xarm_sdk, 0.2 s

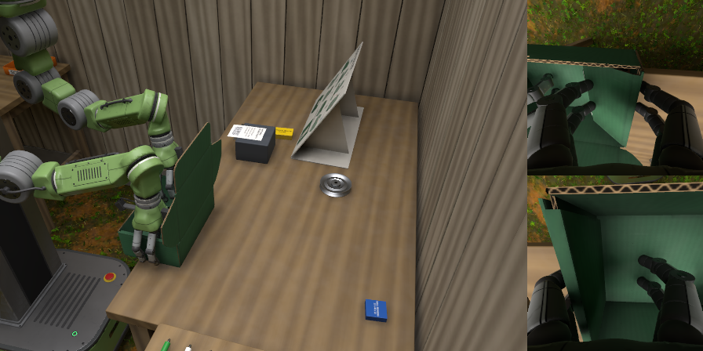R 541 -143 800, 0 -5 -100, 5 100 -5, 65, tips 18 -41 147, 18 41 147, -18 42 147, -18 -40 147. L 531 41 840, 18 -11 -98, 6 99 -10, 61, tips 18 38 146, 18 -39 147, -18 -38 147, -18 38 146. Base. Camera 973 -842 1640, -17 77 -61, 98 21 0
right.set_servo_cartesian([541.2, -142.8, 799.9, -176.9, 0.3, 177.3])
right.set_gripper_position(441)
right.move_thumb(18.3, -40.5, 146.6)
right.move_index(18.4, 40.9, 146.5)
right.move_middle(-18.4, 42.1, 146.7)
right.move_ring(-18.4, -40.1, 146.9)
left.set_servo_cartesian([530.5, 41.2, 839.9, -173.9, 10.9, 177.5])
left.set_gripper_position(410)
left.move_thumb(18.4, 38.0, 146.4)
left.move_index(18.4, -38.9, 146.6)
left.move_middle(-18.4, -38.0, 146.5)
left.move_ring(-18.4, 38.2, 146.3)
base.move(0.0, 0.0, 0.0)

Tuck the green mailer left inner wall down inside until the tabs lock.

right.set_servo_cartesian([539.8, -143.6, 790.8, -175.6, -0.1, 177.0])
right.set_gripper_position(479)
right.move_thumb(18.3, -40.7, 146.6)
right.move_index(18.4, 46.1, 147.5)
right.move_middle(-18.4, 41.7, 147.6)
right.move_ring(-18.4, -40.3, 147.0)
left.set_servo_cartesian([531.2, 42.1, 837.2, -174.4, 11.8, 177.4])
left.set_gripper_position(361)
left.move_thumb(18.4, 32.0, 145.9)
left.move_index(18.4, -33.4, 146.1)
left.move_middle(-18.4, -30.5, 146.0)
left.move_ring(-18.4, 30.7, 145.8)
